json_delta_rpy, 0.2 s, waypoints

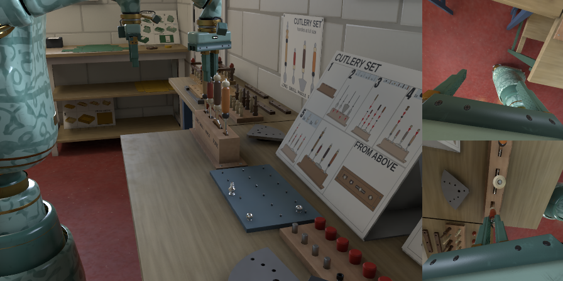R 568 -13 186, 0 0 -100, -94 -35 0, 11. L 387 317 190, 0 0 -100, 0 -100 0, 110. Base. Camera 295 -1134 402, 22 92 -33, 97 -24 -1

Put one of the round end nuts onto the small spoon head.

{"right": {"position": {"x": -0.2, "y": 1.3, "z": -1.5}, "rotation": {"roll": 0.4, "pitch": 0.0, "yaw": -25.6}, "grip": 0.00}, "left": {"position": {"x": 0.6, "y": 0.3, "z": -0.2}}, "base": {"forward": 0.1, "left": 0.1, "turn_left": 0.0}}
